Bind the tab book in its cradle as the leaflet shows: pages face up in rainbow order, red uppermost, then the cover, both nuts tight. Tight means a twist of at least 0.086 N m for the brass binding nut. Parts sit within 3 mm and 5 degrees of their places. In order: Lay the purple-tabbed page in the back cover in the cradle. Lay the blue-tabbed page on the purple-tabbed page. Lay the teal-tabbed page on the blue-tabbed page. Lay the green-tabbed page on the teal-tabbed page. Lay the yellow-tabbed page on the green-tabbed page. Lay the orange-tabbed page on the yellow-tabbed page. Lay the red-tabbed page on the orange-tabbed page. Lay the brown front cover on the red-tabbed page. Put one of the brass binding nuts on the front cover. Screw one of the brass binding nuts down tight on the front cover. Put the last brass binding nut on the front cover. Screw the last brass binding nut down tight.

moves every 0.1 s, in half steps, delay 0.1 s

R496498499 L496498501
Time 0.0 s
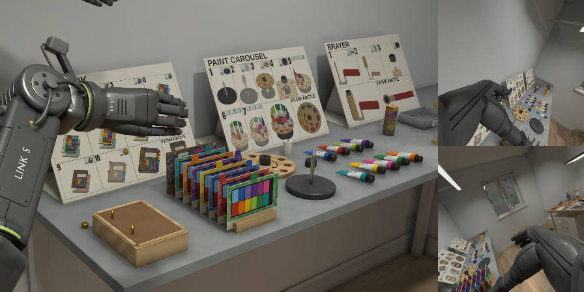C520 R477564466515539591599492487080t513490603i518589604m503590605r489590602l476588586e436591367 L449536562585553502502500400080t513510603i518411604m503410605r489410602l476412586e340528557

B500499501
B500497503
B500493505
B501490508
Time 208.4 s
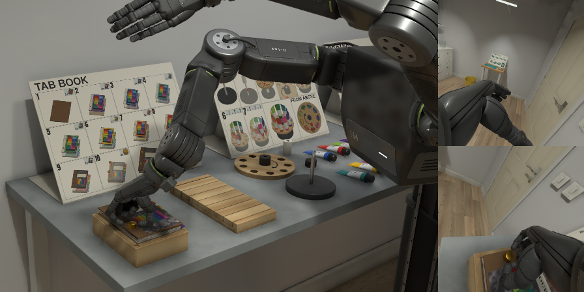C520 R462644522500600500401500515016t513519590i515559592m505537562r491534555l482533550e506569586 L466536498422553533538500592080t513510603i518411604m503410605r489410602l476412586e568528459

Rt500501500i499498500
R504498499500502500500t501501500i499500500
R507500496500504500500
R507500496502484501500
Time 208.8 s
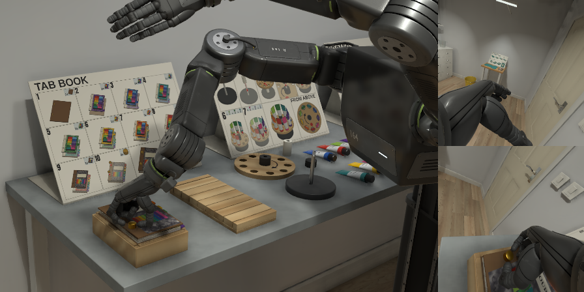C520 R463644522500600500401500516014t514520590i514557591m505537562r491534555l482533550e506569586 L466536498422553533538500592080t513510603i518411604m503410605r489410602l476412586e568528459

R505498497500454500500
R502498501500428500500
R499498502500416500500i500500501
R499496502500412500500
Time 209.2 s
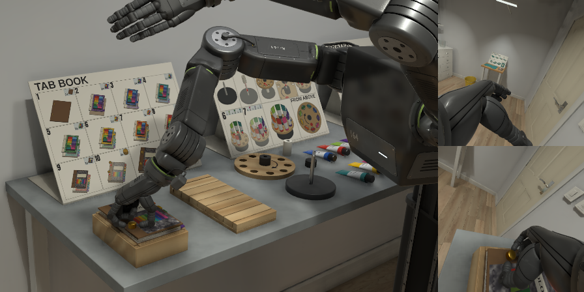C520 R463644522500600501401500487014t515521590i514558591m505537562r491534555l482533550e505568590 L466536498422553533539500592080t513510603i518411604m503410605r489410602l476412586e568528459

R498496501498412499500
R498496501498412499500
R498498499498414499500
R500496500498434501500
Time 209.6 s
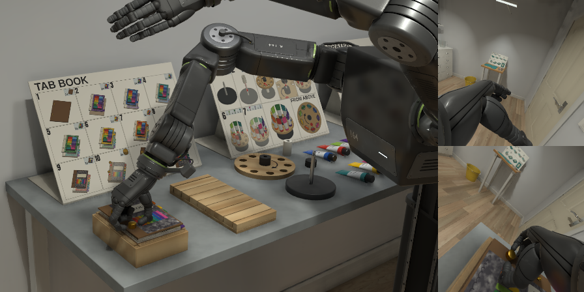C520 R463644522501600502422502438014t515521590i514558592m505537562r491534555l482533550e505568599 L466536498422553533539500592080t513510603i518411604m503410605r489410602l476412586e568528459

R502498501
R502498501498486501500
hold
hold
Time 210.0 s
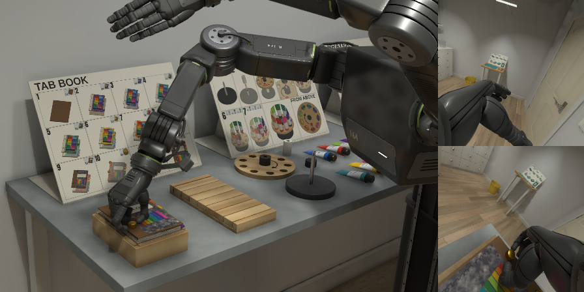C520 R463644522500600501438501422014t515521590i514558592m505537562r491534555l482533550e505569602 L466536498422553533538500592080t513510603i518411604m503410605r489410602l476412586e568528459

hold
Ri500499499
R504498499t500504499i501495498m500500499r500500499l500500499
R504498499500502500500t500502501i500497500m500499500r500499500l501500500
Rt500504501i500496501e500496492
R502498499500504500500t500503501i500496501m500500501r500500501
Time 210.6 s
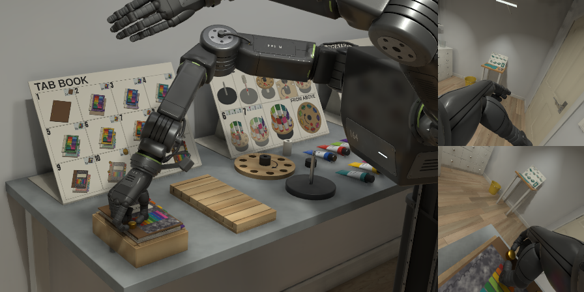C520 R463644521500600500438500422010t515523590i515555591m505537562r491534555l482533550e505569602 L466536498422553533538500592080t513510603i518411604m503410605r489410602l476412586e568528459

R502498499500510500500t500503500i501495500
R502498501500542500500t500503500i501495500
R501498502500576500500t500500499i500498499
R501498502500600500500t500507496i501492495m500500498r500500498l500500499
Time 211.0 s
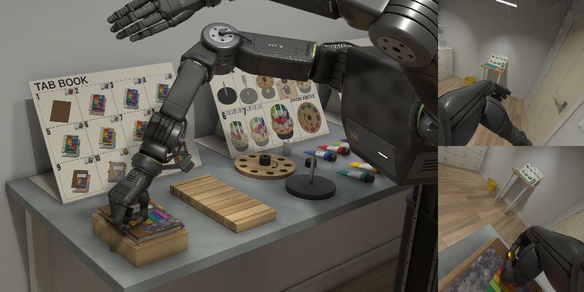C520 R463644521501600501431501428005t515526591i515551592m505536563r491534556l483533550e505567601 L466536498422553533538500592080t513510603i518411604m503410605r489410602l476412586e568528459

R504498501499608502500t502515491i503485490m500500497l500500498
R504498501501612502500t503520488i504482487r500500497
R506498502501606502500t502515492i503486491
R506498502502576501500t500505498i501495498m500500501r500500501l500500501
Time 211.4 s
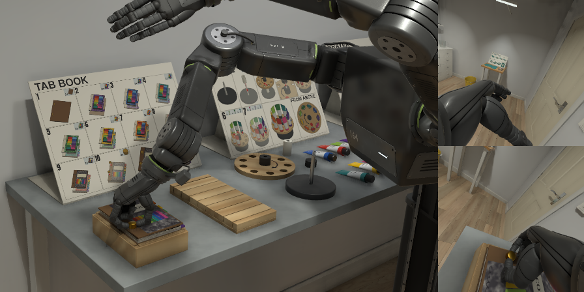C520 R463644521501600500401501483004t514526590i515550591m505537560r492534554l482533549e505567592 L466536498422553533538500592080t513510603i518411604m503410605r489410602l476412586e568528459

R506498500502536501500t500499500i499500500
R504498501502478501500t499498500i499501500
R504498501500428500500t500497501i500502500m500500501
R501498502500396500500t500497500i500502499
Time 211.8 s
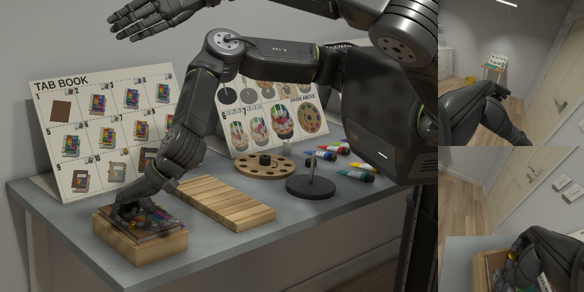C520 R463644521500600500401500511006t514525590i515551592m505537561r492534555l482533549e506568586 L466536498422553533538500592080t513510603i518411604m503410605r489410602l476412586e568528459

R501498502498386499500i500503500
R500498500498382499500t500500499
R498496499498388501500t501503500i500498500m500500501r500500501
R498496499497424503500t501505500i500496500
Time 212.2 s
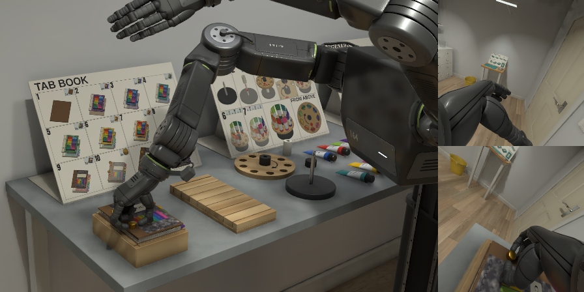C520 R463644521501600501415502448010t514523590i515554591m505536562r492534555l482533549e505567598 L466536498422553533539500592080t513510603i518411604m503410605r489410602l476412586e568528459

R500498500
R502498501498492499500t500503500i500495500
R502498501498508499500t500502498i501497498
R502498501501540498500t501511495i502489494m500500498r500500498l500500499
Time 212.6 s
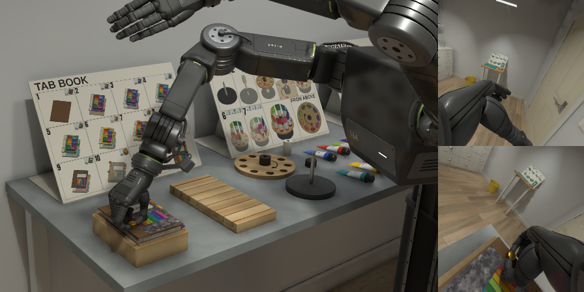C520 R463644521500600501437500423005t515526591i515552592m505536562r492534555l482533550e505568602 L466536498422553533538500592080t513510603i518411604m503410605r489410602l476412586e568528459

R501498502500574500500t502518489i504483488m500500497l500500498
R501496502500600500500t503519489i504482488r500500497l501500498
R504496501499610502500t503520488i504481487m500500497l501500498
R504498499499612502500m500500497r500500498l501501498
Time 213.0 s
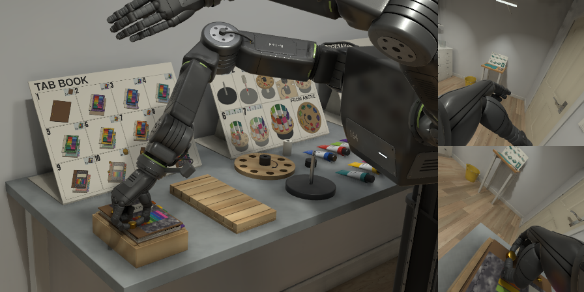C520 R463644521501600501413501451004t515527590i515551591m505536560r492534553l482533548e505567598 L466536498422553533538500592080t513510603i518411604m503410605r489410602l476412586e568528459

R504500499501606502500t502520488r500500498l500500498
R504500499501574502500m500500497r500500498l500500498
hold
R504500501m500500497r500500498l500500498
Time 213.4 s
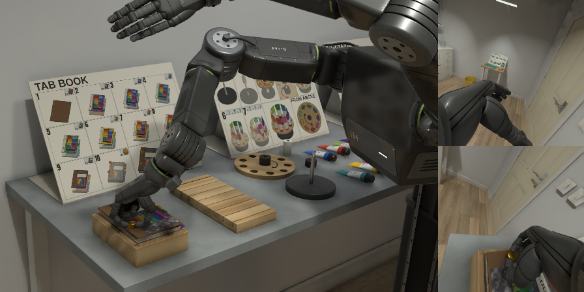C520 R463644521500600500401500510003t514527590i516551592m505536557r492533551l482533546e506568586 L466536498422553533538500592080t513510603i518411604m503410605r489410602l476412586e568528460

hold
hold
R504500501501504498500t503516491i503484490m500501499r500501499l500501499
R504500501501500498500t501506498i501494498m500501500r500501500l500501500
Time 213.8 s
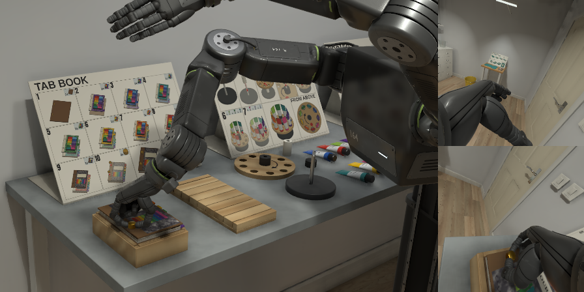C520 R463644521500600500401500515003t514527590i516551592m505536554r492533549l482533544e506569585 L466536498422553533538500592080t513510603i518411604m503410605r489410602l476412586e568528459

R504500501500466500500t500499500i500501500m500500501r500500501l500500501
R502500501500424500500t500498500
R501498502500396500500t500498500i500502500
R499496502498386499500t500497500i500502500e494492569
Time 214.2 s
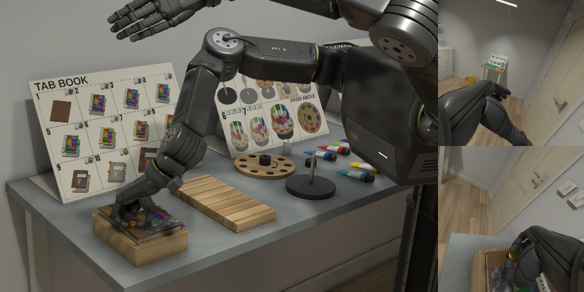C520 R463644521500600501400500497005t514526590i515552592m505537554r492534550l482534544e505568589 L466536498422553533539500592080t513510603i518411604m503410605r489410602l476412586e568528459

R499496502498386499500t500496500i500504500
R498496499498390501500t500502500i499501500m500500508r500500506l500499505
R498498499498424501500t500505500
Rt500504500i499500500
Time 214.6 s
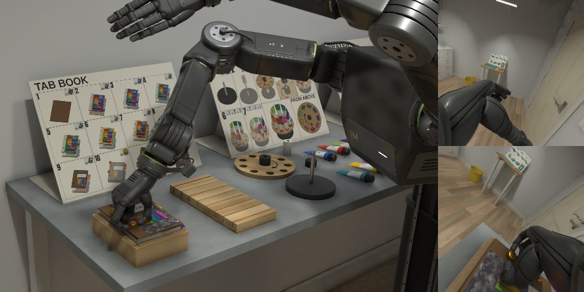C520 R463644521501600502425502434010t514523590i515555591m505536556r492533551l482533546e505567600 L466536498422553533538500592080t513510603i518411604m503410605r489410602l476412586e568528459

Rt500503500
R502498501498506499500t501502498i501496498m499500500r500501500
R502498501500538500500t501510495i502489495m500500498r500500498l501501498
R502498501500572500500t502517490i503483490m500500497
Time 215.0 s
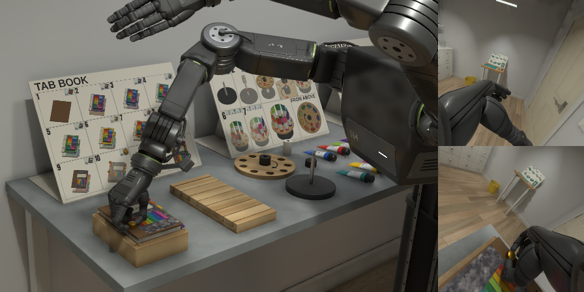C520 R463644521500600500436501423006t514527591i515554591m505537562r492534556l482532550e505568601 L466536498422553533538500592080t513510603i518411604m503410605r489410602l476412586e568528459

R502496499500598500500t502518489i503483490r500500497
R504496499499610502500t503519489i503483490m500500497l500500498
R504496499499612502500r500500498
R504498499501608502500t503516491i501485491r500500498e505530427
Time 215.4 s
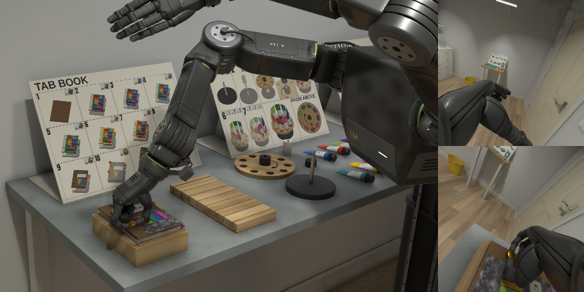C520 R463644522501600500406501465003t513528590i517551590m505537559r492534553l482533547e505566595 L466536498422553533538500592080t513510603i518411604m503410605r489410602l476412586e568528459

R504500501501580502500t501506497i501494497m500500501r499500500l501500500
Rt500499499i501500499r500500501l500500501
R502500501500484500500t500498500i500501500
R502500501500432500500t500498500i501502500l500500501
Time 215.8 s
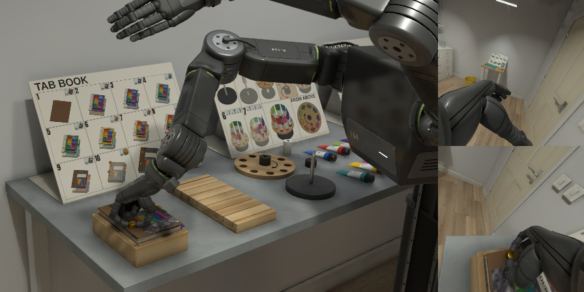C520 R463644521500600500401500515004t513527590i516551591m505536559r492534552l482533547e506570586 L466536498422553533538500592080t513510603i518411604m503410605r489410602l476412586e568527459

R501498502500398500500t500497501i500503500
R501496502500386500500
R499496502498382499500t500498500m500500501r500500501
R498496499498386499500t502503500i498499501m500500504r500500503l500500503
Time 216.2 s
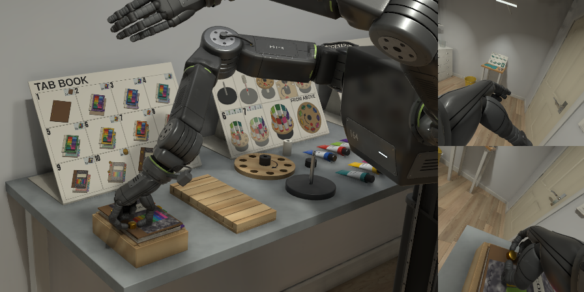C520 R463644521501600501406501465008t513524591i517554591m505537559r492534553l482533547e505568596 L466536498422553533539500592080t513510603i518411604m503410605r489410602l476412586e568527459

R498496499498420501500t502505500i499496501m500500503
R501498498i499496501
R502500501498490501500t500501500i500495500
R502498501498506499500t500501499i500497499
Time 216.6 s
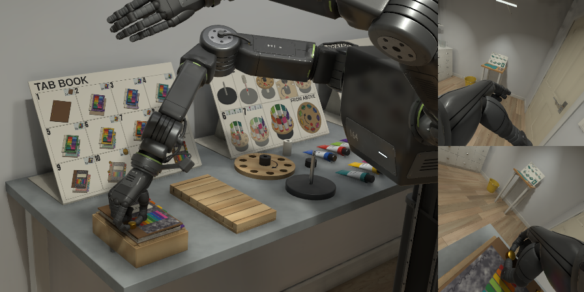C520 R463644521500600501436501423005t514527591i515552592m505536562r492534556l482533550e505569602 L466536498422553533538500592080t513510603i518411604m503410605r489410602l476412586e568527459

R502498501500538500500t501509494i502490494m500500498r500500498l500500498
R502498501500572500500t502517489i503484489m500500497
R502496501500598500500t503520488i504482487r500500497l501500498
R504496501499608502500t503520488i504481487m500500497l501500498
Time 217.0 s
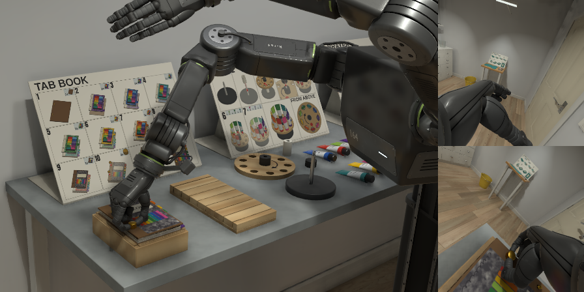C520 R463644521501600501423501436004t514527590i516551591m505537560r492534554l482533549e505568601 L466536498422553533538500592080t513510603i518411604m503410605r489410602l476412586e568527459

R504498501499612502500r500500498
R504498501501608502500t502517491i503484490
R506498500501580502500t501507497i502493497m500500501
R506500500t500499500i501500500r500500501l500500501
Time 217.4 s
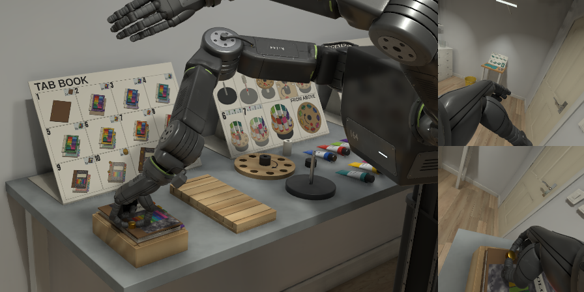C520 R463644522501600500400501498003t515527590i515551591m505537558r492534552l483533547e505569590 L466536498422553533538500592080t513510603i518411604m503410605r489410602l476412586e568527459

R504500501500484500500t500498500i500501500
R502498501500432500500t500497500i499502500e495488544
R501498502500398500500t500497500i499503500
R501496502500386500500t500497500i499504500
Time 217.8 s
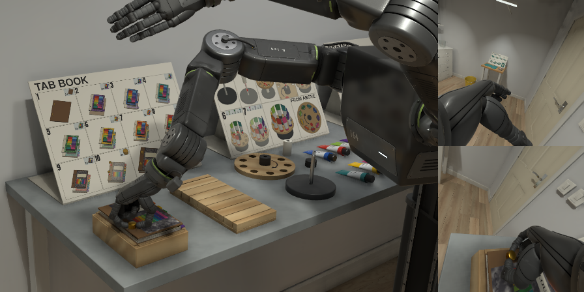C520 R463644521500600500400500499006t514526590i516552592m505537559r492534553l482533548e505569589 L466536498422553533539500592080t513510603i518411604m503410605r489410602l476412586e568527459

R499498502500384500500
R498496499498388499500t501502500i500498500m500500504r499500503l500500502
R498496499496420501500t500505500i500496500
R498498499m500500503r500500502
